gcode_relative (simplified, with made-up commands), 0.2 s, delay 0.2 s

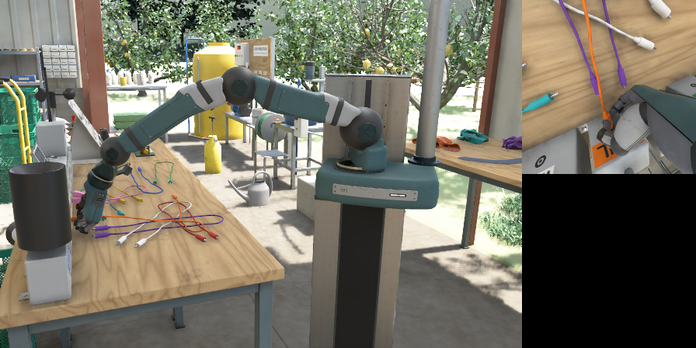R 300 -729 38, -16 -86 -49, 52 35 -78, 0, tips 21 37 106, 18 60 109, 7 45 62. Base. Camera 1301 84 482, -93 -27 -25, -28 96 1

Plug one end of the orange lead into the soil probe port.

G91 G1 X1.9 Y-0.3 Z-0.9 A0.0 B0.0 C0.0 S0.0
M100 (thumb) 0.3 0.3 0.9
